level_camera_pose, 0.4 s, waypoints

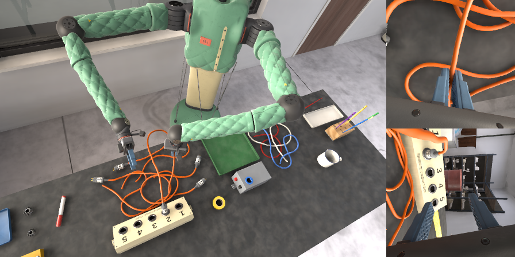R -167 960 353, 40 14 -91, 21 -97 -6, 56. L 20 1072 463, -2 100 -5, -100 -1 3, 7. Camera 1986, 10 86 50, 99 -11 0
R458740338540514409521403494056 L505768366498600495400499503007

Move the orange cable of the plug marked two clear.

R458740338540515410521403494056 L516772370498597476401500510006
